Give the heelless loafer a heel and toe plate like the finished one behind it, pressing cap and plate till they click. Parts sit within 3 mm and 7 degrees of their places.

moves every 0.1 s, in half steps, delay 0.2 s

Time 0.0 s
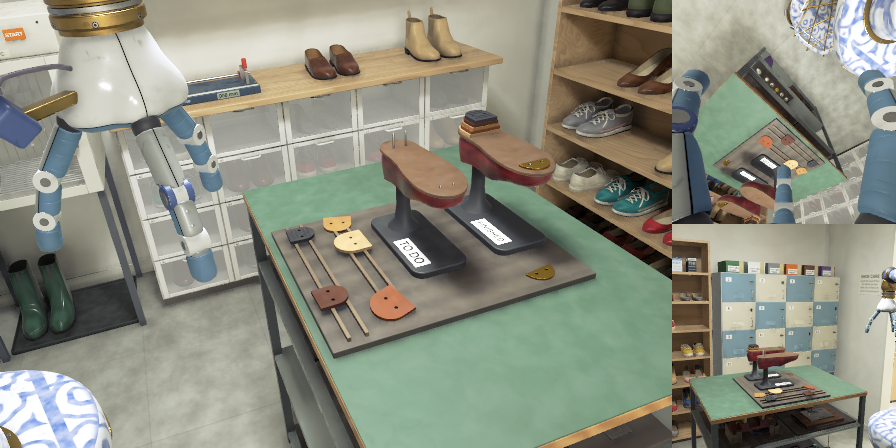C531 R463552341500600501438499578142t500418647i571541647m429541647e388502314

hold
B502501498
B508503493
B517505487
B525508480
B532510474
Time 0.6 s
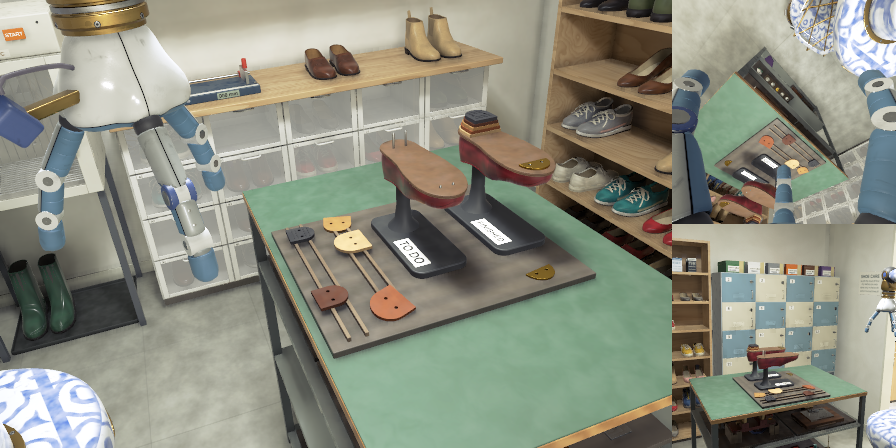C531 R465552342500600501439499579142t500418647i571541647m429541647e389502316

B538512468
B544513464
B546514462
B549515460
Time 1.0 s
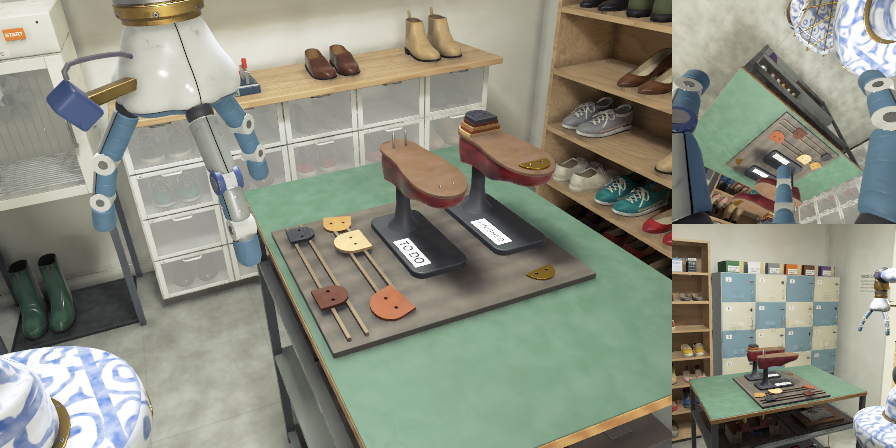C531 R475552348500600501446499584142t500418647i571541647m429541647e397502329

B549514460
B548514461
B545513463
B541513466
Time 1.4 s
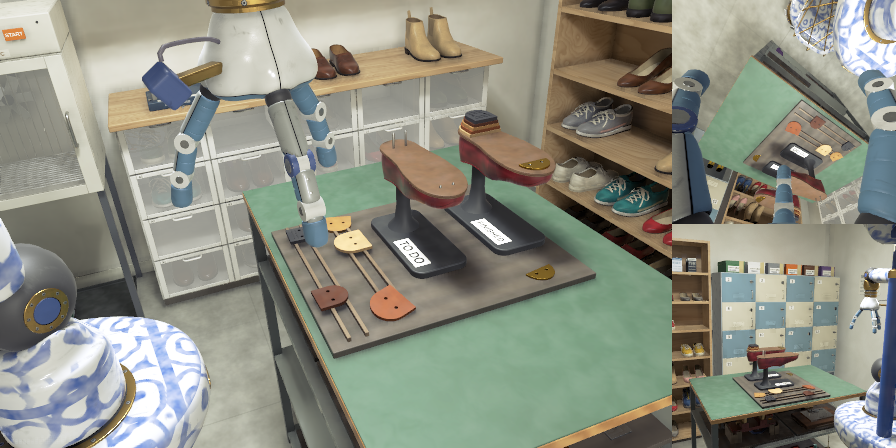C531 R490552353500600501457499590142t500418647i571541647m429541647e410502343

B535511470
B528509476
B521507483
B513504490
